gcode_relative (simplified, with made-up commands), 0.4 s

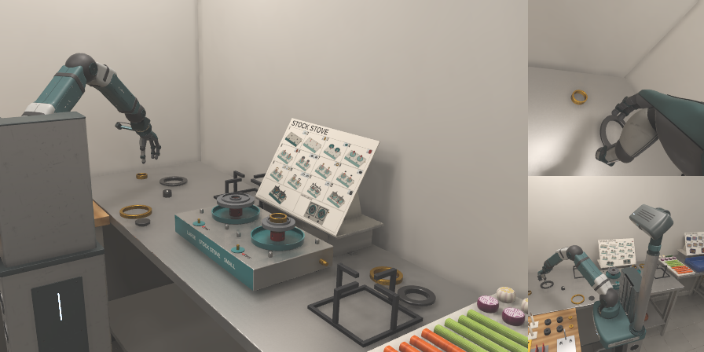R 494 -530 124, 3 3 -100, 57 -82 -1, 63, tips 15 8 124, 24 86 125, 7 86 125. Base. Camera -1546 258 695, 80 -53 -29, -55 -83 1

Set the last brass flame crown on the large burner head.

G91 G1 X76.5 Y-9.2 Z-43.9 A-0.8 B1.3 C6.3 S63.4
